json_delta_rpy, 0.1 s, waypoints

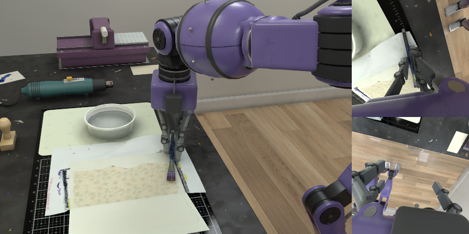R 453 -295 262, 0 0 -100, 0 -100 0, 128. L 627 -48 30, 0 0 -100, -97 26 0, 10. Camera 810 625 507, -23 -83 -50, -97 25 3

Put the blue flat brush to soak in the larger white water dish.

{"left": {"position": {"x": 2.7, "y": -5.8, "z": 22.9}, "rotation": {"roll": -0.1, "pitch": 0.1, "yaw": -0.1}, "grip": 0.06}}
